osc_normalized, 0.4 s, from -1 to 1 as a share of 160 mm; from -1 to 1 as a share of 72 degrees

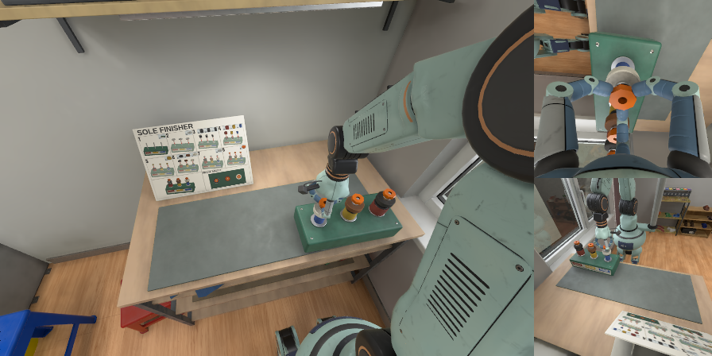R 353 -53 990, 0 0 -100, 91 -42 0, 29, tips 0 -24 131, 20 10 131, -20 10 132. Base. Camera 47 194 1534, 63 -13 -76, -21 -98 0

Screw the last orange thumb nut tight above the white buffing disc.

[0.004, 0.003, -0.001, 0.001, 0.007, -0.666, 0.80, 0.000, 0.000, 0.000, 0.000, 0.000, 0.000, 0.000, 0.000, 0.000, 0.000, 0.000, 0.000]
